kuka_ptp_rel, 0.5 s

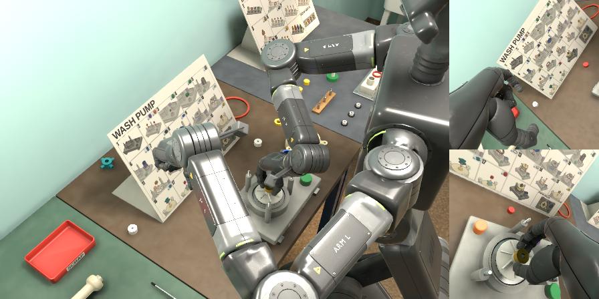R joints 74 -6 -109 113 52 -115 154, 269 46 924, 0 0 -100, 84 -54 0, 22, tips 14 28 125, 24 65 125, 6 65 125, -10 43 56, -22 42 51. L joints 82 72 -67 119 90 -67 7, 417 255 1143, 1 0 -100, -77 64 -1, 41, tips 15 -8 117, 15 -85 118, 6 -43 74, -10 -40 66, -21 -39 59. Torso joints 390. Base. Camera 100 855 1927, 24 -65 -72, -94 -35 1

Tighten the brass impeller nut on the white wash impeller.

R: PTP_REL {A1 12.29, A2 12.52, A3 -11.67, A4 14.04, A5 -21.75, A6 35.51, A7 -40.06}
R: GRIP(33.8)
R: SET_thumb({thumb_x -0.1, thumb_y -6.8, thumb_z 0.5})
R: SET_index({index_x 0.1, index_y 4.9, index_z 0.1})
R: SET_middle({middle_x 0.0, middle_y 5.9, middle_z 0.3})
R: SET_ring({ring_x 0.1, ring_y -2.5, ring_z 6.3})
R: SET_little({little_x -0.5, little_y -1.2, little_z 4.3})
L: PTP_REL {A1 0.06, A2 0.13, A3 0.09, A4 -0.11, A5 0.24, A6 -0.05, A7 -0.22}
L: GRIP(41.2)
SET_torso({t1 -1.1})
